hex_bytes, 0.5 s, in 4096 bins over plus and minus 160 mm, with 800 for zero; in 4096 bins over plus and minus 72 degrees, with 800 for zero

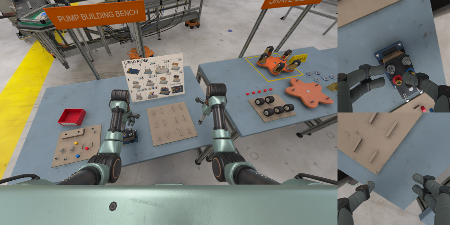R 213 655 398, 0 100 0, 58 0 81, 69, tips 0 -44 146, 12 43 147, -12 43 146. L -242 692 346, -5 97 -23, -24 -23 -94, 27, tips 0 22 129, 12 -21 131, -12 -21 131. Base. Head 0 56. Camera 777, 0 83 55, 100 0 0

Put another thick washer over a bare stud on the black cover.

80080080080080080073480080080080080080080080080080C8177CC9457FA802C96800800800800800800800800800800800800800800
